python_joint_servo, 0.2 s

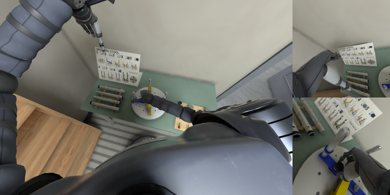R joints 10 21 -45 90 -8 -60 57, 480 -130 73, 0 0 -100, 100 -10 0, 14, tips 9 25 124, 22 64 125, 7 44 70, -10 41 63, -22 40 57. L joints 87 17 -67 91 52 -98 63, 603 24 539, 0 0 -100, -100 0 0, 96, tips 15 12 123, 21 -106 124, 4 -106 125, -13 -107 122, -28 -104 102. Torso joints 845. Base. Head -20 62. Camera 111 -22 819, 44 -16 -88, -34 -94 0
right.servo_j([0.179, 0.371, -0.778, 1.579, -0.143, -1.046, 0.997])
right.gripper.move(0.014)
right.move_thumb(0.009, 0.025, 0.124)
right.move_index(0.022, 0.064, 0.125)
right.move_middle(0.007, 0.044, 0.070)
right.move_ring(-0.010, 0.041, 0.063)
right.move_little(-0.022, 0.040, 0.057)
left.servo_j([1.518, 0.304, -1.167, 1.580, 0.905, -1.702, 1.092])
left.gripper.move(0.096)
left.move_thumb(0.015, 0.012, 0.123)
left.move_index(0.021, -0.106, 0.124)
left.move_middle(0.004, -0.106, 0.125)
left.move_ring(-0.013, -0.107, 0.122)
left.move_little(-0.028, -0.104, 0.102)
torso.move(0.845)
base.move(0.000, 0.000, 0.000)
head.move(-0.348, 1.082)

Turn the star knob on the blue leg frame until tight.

right.servo_j([0.179, 0.369, -0.779, 1.580, -0.144, -1.049, 0.997])
right.gripper.move(0.001)
right.move_thumb(0.021, 0.045, 0.119)
right.move_index(0.019, 0.046, 0.119)
right.move_middle(0.007, 0.044, 0.069)
right.move_little(-0.021, 0.040, 0.057)
left.servo_j([1.518, 0.305, -1.166, 1.581, 0.905, -1.702, 1.092])
head.move(-0.345, 1.081)
